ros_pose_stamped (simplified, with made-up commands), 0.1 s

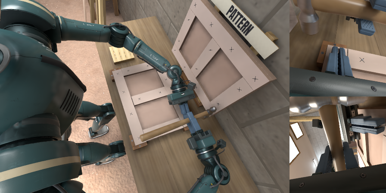R 496 -177 129, 2 100 0, 0 0 -100, 23. L 523 -162 51, 0 -90 -43, -100 0 0, 3. Base. Camera 253 -263 646, 19 39 -90, 94 -34 5
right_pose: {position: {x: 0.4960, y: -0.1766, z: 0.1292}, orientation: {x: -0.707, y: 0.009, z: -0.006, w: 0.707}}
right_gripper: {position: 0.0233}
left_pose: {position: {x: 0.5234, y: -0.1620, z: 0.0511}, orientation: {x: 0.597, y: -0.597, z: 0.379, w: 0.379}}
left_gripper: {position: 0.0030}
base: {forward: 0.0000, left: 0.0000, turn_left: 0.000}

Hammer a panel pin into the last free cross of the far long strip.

right_pose: {position: {x: 0.4960, y: -0.1766, z: 0.1301}, orientation: {x: -0.707, y: 0.007, z: -0.008, w: 0.707}}
right_gripper: {position: 0.0004}
left_pose: {position: {x: 0.5226, y: -0.1619, z: 0.0472}, orientation: {x: 0.598, y: -0.599, z: 0.376, w: 0.377}}
left_gripper: {position: 0.0045}
base: {forward: 0.0001, left: 0.0000, turn_left: 0.000}
